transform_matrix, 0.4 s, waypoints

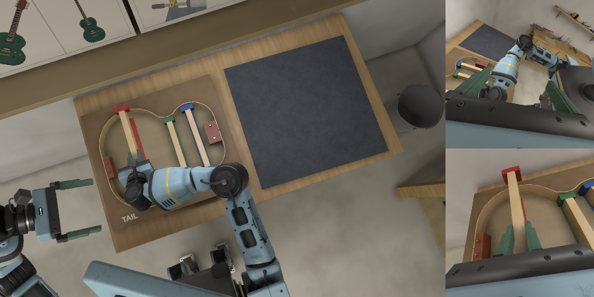R 601 32 114, 80 -1 -60, -1 -100 1, 22. L 431 90 477, -10 -90 -42, -97 0 23, 110. Base. Camera 331 -211 1271, 16 -6 -99, -33 -94 0
right matrix: 0.602 -0.006 0.799 0.601 0.001 -1.000 -0.008 0.032 0.799 0.006 -0.602 0.114; gripper: 0.022
left matrix: 0.202 -0.974 -0.103 0.431 -0.434 0.005 -0.901 0.090 0.878 0.227 -0.421 0.477; gripper: 0.110
base: 0.000 0.000 0.000

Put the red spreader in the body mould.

right matrix: 0.600 -0.007 0.800 0.601 -0.001 -1.000 -0.008 0.033 0.800 0.004 -0.600 0.102; gripper: 0.000
left matrix: 0.203 -0.974 -0.102 0.431 -0.433 0.004 -0.901 0.090 0.878 0.227 -0.421 0.477
